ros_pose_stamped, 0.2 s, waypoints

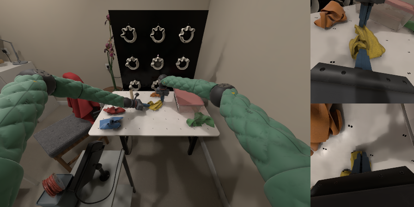R 1023 -31 27, 0 0 -100, -36 -93 0, 3. L 944 94 22, 41 -81 -42, -89 -45 0, 0. Base. Head 2 36. Camera 155 6 638, 80 3 -60, 4 -100 0
right_pose: {position: {x: 1.0232, y: -0.0313, z: 0.0274}, orientation: {x: 0.983, y: -0.183, z: -0.001, w: 0.001}}
right_gripper: {position: 0.0028}
left_pose: {position: {x: 0.9441, y: 0.0938, z: 0.0218}, orientation: {x: 0.719, y: -0.440, z: 0.458, w: 0.282}}
left_gripper: {position: 0.0000}
base: {forward: 0.0000, left: 0.0000, turn_left: 0.000}
head: {pan: 0.035, tilt: 0.630}

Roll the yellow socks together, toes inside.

right_pose: {position: {x: 1.0228, y: -0.0315, z: 0.0275}, orientation: {x: 0.983, y: -0.183, z: -0.001, w: 0.002}}
right_gripper: {position: 0.0178}
left_pose: {position: {x: 0.9441, y: 0.0936, z: 0.0216}, orientation: {x: 0.719, y: -0.440, z: 0.458, w: 0.282}}
left_gripper: {position: 0.0012}
head: {pan: 0.034, tilt: 0.628}
